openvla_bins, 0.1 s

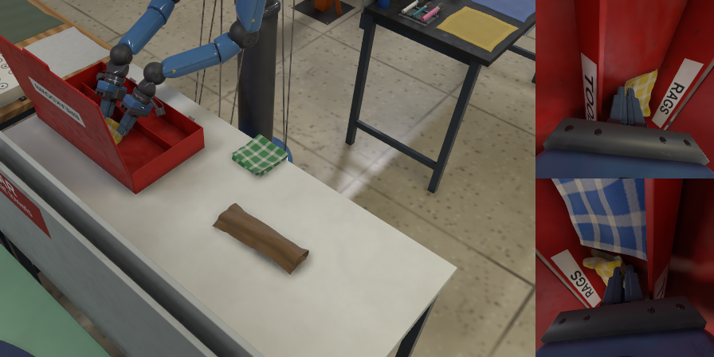R -564 -206 1945, -29 95 10, 49 6 87, 9. L -487 -162 1899, -53 81 25, -49 -6 -87, 4. Base. Camera 1305, 3 -69 -72

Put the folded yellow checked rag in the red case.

128 127 127 130 129 127 14 128 127 127 129 129 127 2 128 128 128
